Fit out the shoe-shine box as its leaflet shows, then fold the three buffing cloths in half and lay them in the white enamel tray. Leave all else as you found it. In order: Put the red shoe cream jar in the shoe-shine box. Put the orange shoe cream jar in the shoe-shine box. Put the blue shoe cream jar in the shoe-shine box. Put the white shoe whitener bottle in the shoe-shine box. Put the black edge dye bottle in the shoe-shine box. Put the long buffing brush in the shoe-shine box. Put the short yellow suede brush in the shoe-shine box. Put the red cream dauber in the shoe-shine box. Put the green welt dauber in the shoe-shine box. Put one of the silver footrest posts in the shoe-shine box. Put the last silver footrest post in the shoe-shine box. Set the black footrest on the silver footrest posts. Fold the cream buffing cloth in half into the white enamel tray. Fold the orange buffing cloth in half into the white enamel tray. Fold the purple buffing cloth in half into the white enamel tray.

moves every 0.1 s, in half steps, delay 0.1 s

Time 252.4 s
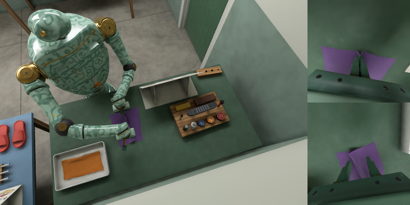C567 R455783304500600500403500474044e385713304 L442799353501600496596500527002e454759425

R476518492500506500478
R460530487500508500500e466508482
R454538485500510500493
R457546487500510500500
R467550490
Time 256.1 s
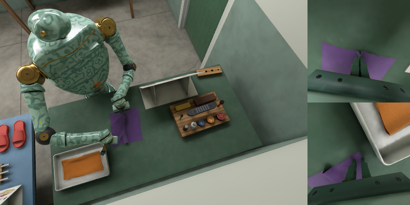C567 R427800298501600500400501503014e359719294 L442799354501600496596500527002e454759425

hold
hold
R497488500
R497476500499500502503
R506464502500498500500
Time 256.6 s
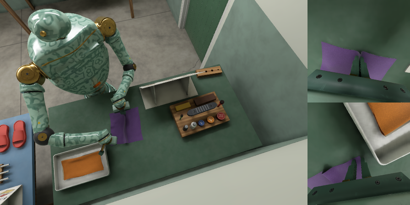C567 R425798298500600500400500505014e358718293 L442799353501600496596500527002e454759425

R515462504500496500507
R534466506500492500500
R548478509500490500508
R557482511502488501500
R557482511500488500508
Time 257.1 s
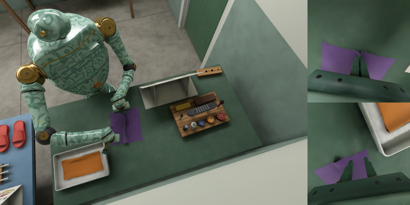C567 R433791300500600500400500499032e363715293 L442799354501600496596500527002e454759425

R557482511500488500500
R554484509500488500504
R544486509500490500500
R531490506498492499500
R515494504
